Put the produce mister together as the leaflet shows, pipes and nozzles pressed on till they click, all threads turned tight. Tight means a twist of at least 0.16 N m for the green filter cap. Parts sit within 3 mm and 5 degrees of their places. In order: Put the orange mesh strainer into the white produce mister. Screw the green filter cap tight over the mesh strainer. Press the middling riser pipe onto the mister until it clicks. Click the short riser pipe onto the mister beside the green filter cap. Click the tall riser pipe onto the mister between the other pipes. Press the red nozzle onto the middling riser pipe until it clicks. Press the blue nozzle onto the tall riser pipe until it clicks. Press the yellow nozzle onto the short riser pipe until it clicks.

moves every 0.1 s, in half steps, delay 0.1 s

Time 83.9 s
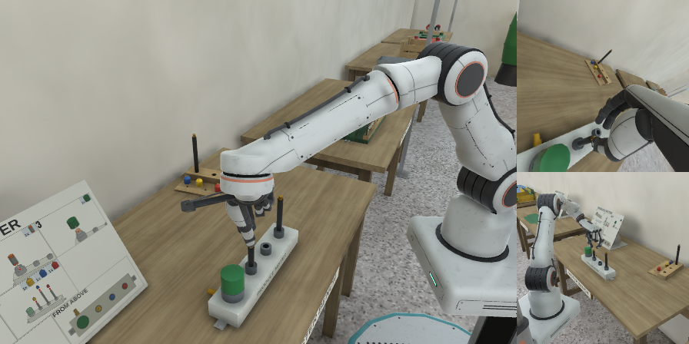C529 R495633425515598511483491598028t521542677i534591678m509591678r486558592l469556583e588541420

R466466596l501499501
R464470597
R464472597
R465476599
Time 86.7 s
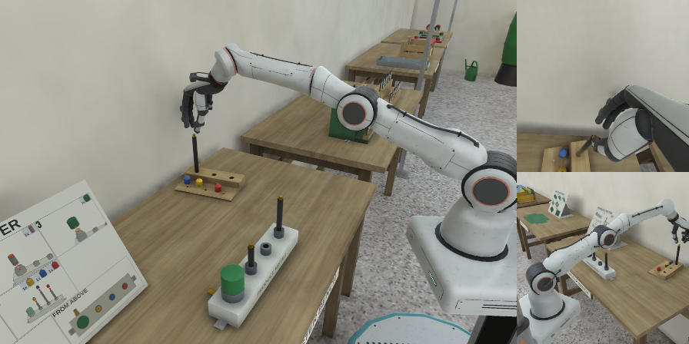C529 R446620556483599498439492579028t521542677i534591678m509591678r486557594l470555585e568579483

R502500499
hold
hold
R502498496
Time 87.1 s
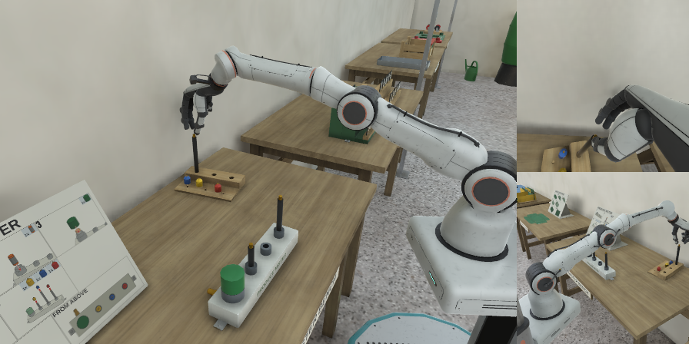C529 R445621556483599498440491579028t521542677i534591678m509591678r486557594l470555585e568579483

R502498496
R503502494500502500500
R506510490500506500500
R506526490500506500500
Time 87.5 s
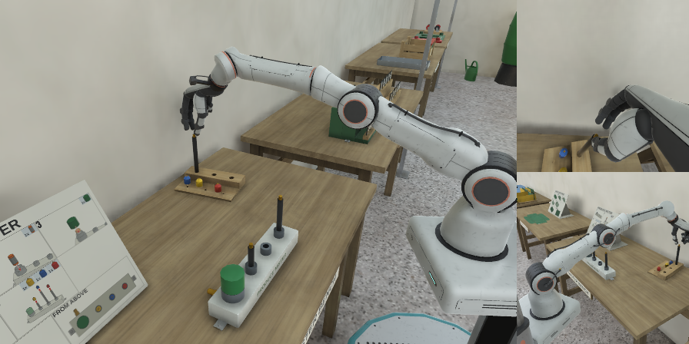C529 R445622556483599498440491580028t521542677i534591678m509592678r486557594l470555585e569578482

R505540493
R503550498
R502550499
R502548499
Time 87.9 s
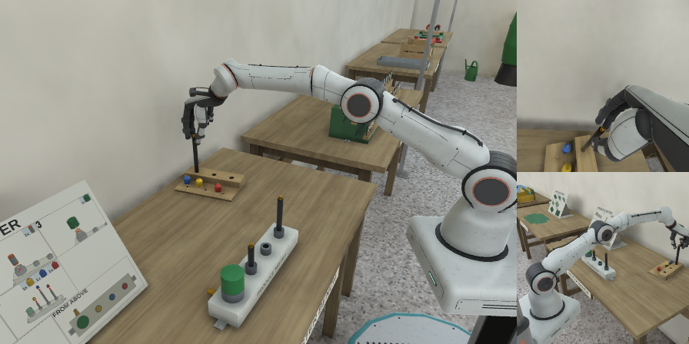C529 R446632555483599498442492581028t521542677i534591678m509592678r486557594l470555585e570573481

R503548498
R503550498
R502550499
R501540497
